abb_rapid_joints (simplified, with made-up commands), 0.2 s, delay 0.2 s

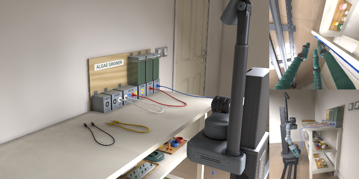R joints 80 17 93 71 52 35 -125, 169 -558 430, 44 -7 -90, 57 79 22, 32. Torso joints 580. Base. Camera -342 1322 1414, 55 -80 -24, -83 -56 -1
MoveAbsJ [79.9,17.3,92.8,70.6,52.4,35.0,-125.1], v10, fine, tool0;
g_MoveTo 32.4;
Set_torso [580.3];
Set_base [0.0,0.0,0.0];

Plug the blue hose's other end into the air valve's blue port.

MoveAbsJ [79.5,17.9,91.7,71.9,52.5,34.9,-125.5], v150, fine, tool0;
Set_torso [544.1];
Set_base [0.0,-0.3,0.0];
